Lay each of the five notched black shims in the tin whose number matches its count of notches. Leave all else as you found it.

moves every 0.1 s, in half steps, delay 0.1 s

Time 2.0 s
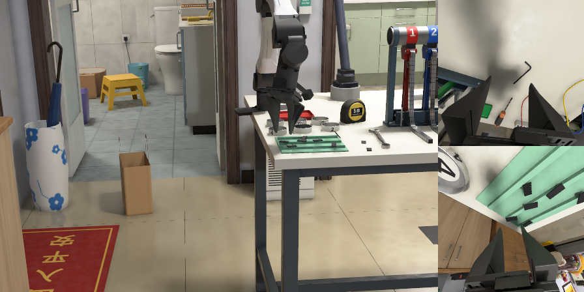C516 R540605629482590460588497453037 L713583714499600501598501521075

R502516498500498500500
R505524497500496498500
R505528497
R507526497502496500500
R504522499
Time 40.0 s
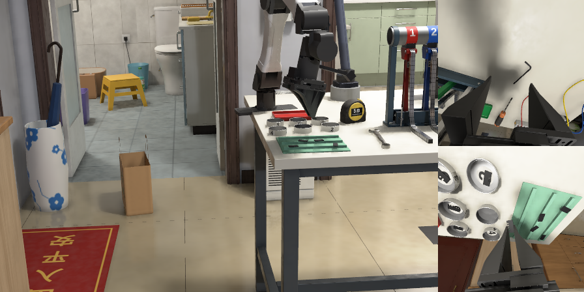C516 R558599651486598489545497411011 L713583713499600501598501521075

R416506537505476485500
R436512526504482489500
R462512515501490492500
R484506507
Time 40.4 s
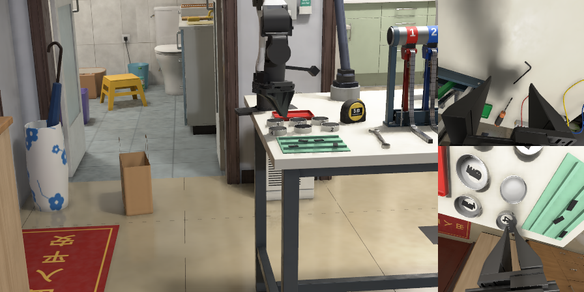C516 R541601658497600492559496419011 L713583713499600501598501521075

R496502501
hold
hold
R502512500500498500500
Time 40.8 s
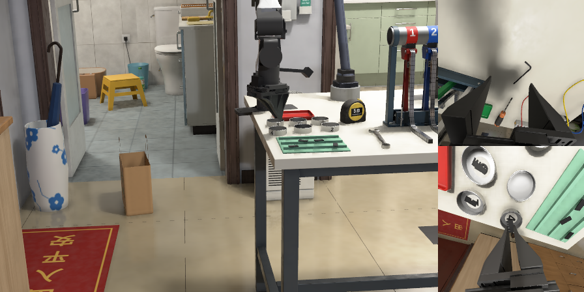C516 R539602659498600493560495420011 L713583713499600501598501521075

R502526500
R502536500
R502538500
R500534500
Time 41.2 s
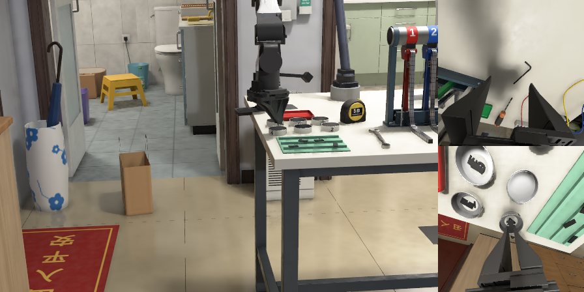C516 R539607659498600493560495420011 L713583713499600501598501521075

R500526502
R502518500
R504512503
hold
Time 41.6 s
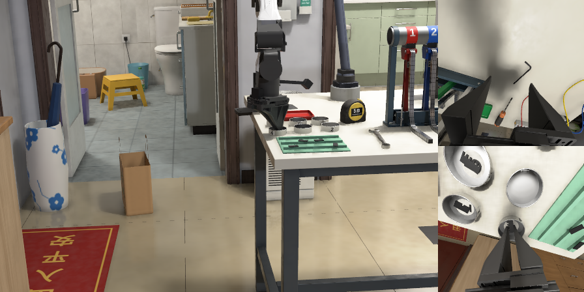C516 R539611659498600493560495420011 L713583713499600501598501521075

hold
R500504500
hold
R502504500500498500509
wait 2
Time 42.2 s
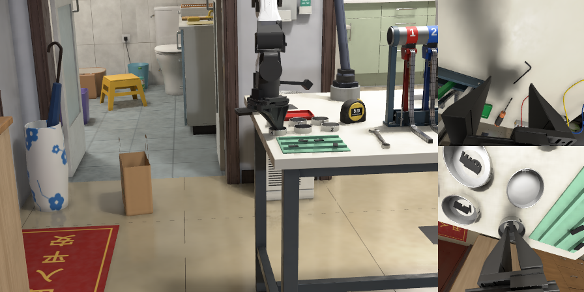C516 R539611659498600493561495421011 L713583713499600501598501521075

hold
R502500500
R501486496498500500500
R499468494
R501450494496500501500
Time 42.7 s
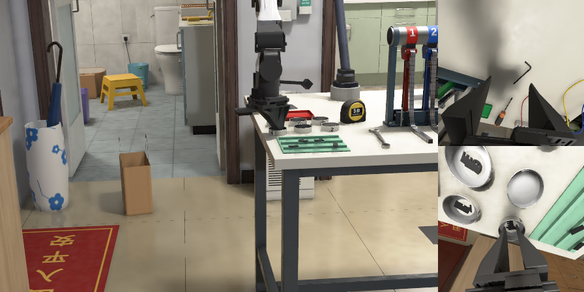C516 R539610659498600493560495420020 L713583713499600501598501521075

R500438500
R496432509
R499430516
R499432526
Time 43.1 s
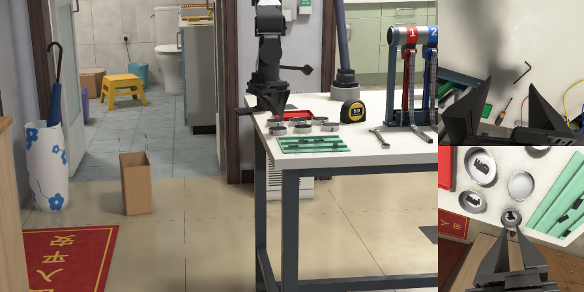C516 R539599660498600491560494420020 L713583713499600501598501521075

R498436532
R497444536
R496452534
R497468524
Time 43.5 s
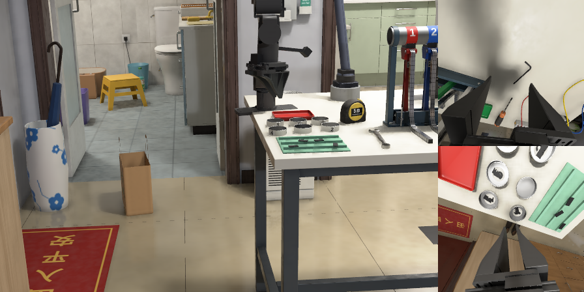C516 R539588666498600491560494420020 L713583713499600501598501521075

R498482512
hold
R500492502498500500500
hold
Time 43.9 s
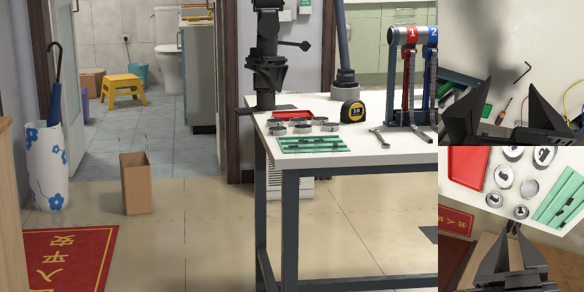C516 R539585668498600492560495420020 L713583713499600501598501521075

hold
hold
hold
hold
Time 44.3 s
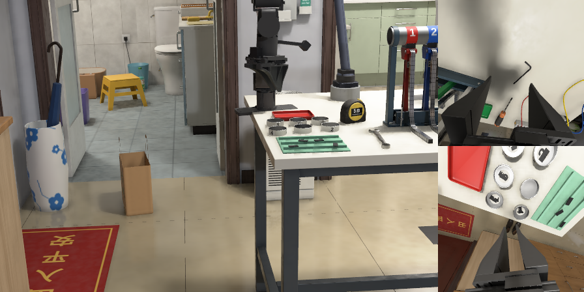C516 R539585668498600491560494420020 L713583713499600501598501521075

hold
hold
hold
hold
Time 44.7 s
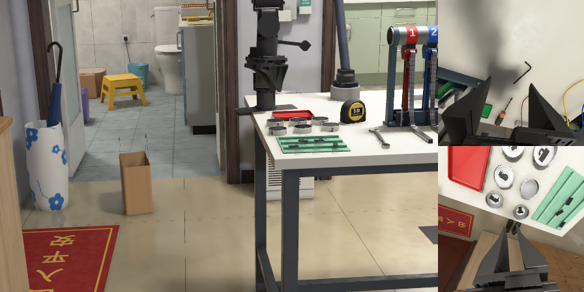C516 R539585668498600491560494420020 L713583713499600501598501521075

done
